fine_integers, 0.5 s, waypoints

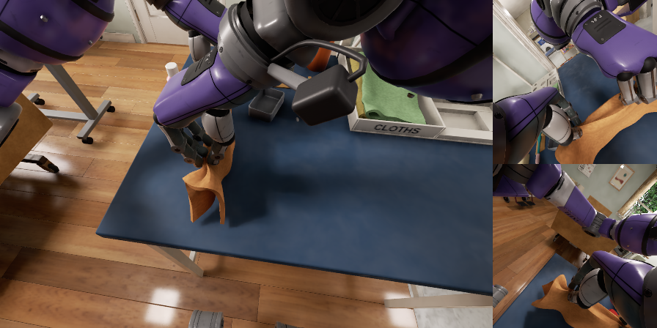R 354 85 127, 1 -1 -100, 0 100 -1, 1, tips 15 38 124, 21 56 126, 4 54 125, -12 49 122. L 487 84 128, 0 0 -100, 0 100 0, 3, tips 16 -38 123, 21 -56 125, 4 -56 125, -13 -51 122. Base. Head 8 56. Camera 198 10 355, 55 8 -83, 14 -99 0
35416,8493,12715,26,31352,-81,141,1485,3843,12388,2078,5595,12596,404,5373,12456,-1233,4932,12184,48668,8409,12810,-13,31384,-77,283,1577,-3827,12328,2090,-5646,12533,357,-5573,12458,-1257,-5147,12160,0,0,0,1381,9774

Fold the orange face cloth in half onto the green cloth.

36157,8328,15824,14,31358,-92,0,1613,5212,11894,2010,4558,12198,424,5086,12332,-1233,4925,12184,49511,8188,16027,-6,31387,-72,0,1605,-4939,11918,2033,-4773,12223,374,-5353,12368,-1257,-5164,12161,7,-4,0,1381,9754
